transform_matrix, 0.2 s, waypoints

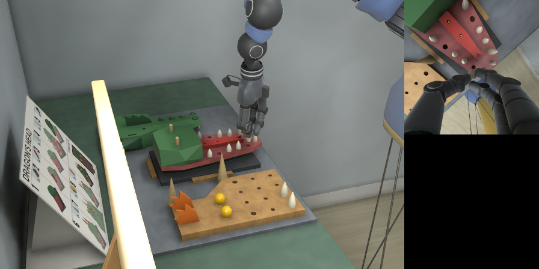R 585 -123 127, -3 -12 -99, -62 -78 11, 0, tips 0 -12 176, 15 16 179, -15 4 176. Base. Camera 870 1090 809, -10 -87 -49, -99 13 -3
matrix: 0.784 -0.620 -0.028 0.585 -0.618 -0.777 -0.119 -0.123 0.052 0.111 -0.993 0.127; gripper: 0.000; thumb: 0.000 -0.012 0.176; index: 0.015 0.016 0.179; middle: -0.015 0.004 0.176
base: 0.000 0.000 0.000

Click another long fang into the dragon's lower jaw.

matrix: 0.780 -0.626 -0.032 0.584 -0.624 -0.771 -0.126 -0.133 0.055 0.118 -0.991 0.117; thumb: 0.000 -0.004 0.173; index: 0.015 0.005 0.175; middle: -0.015 0.005 0.176
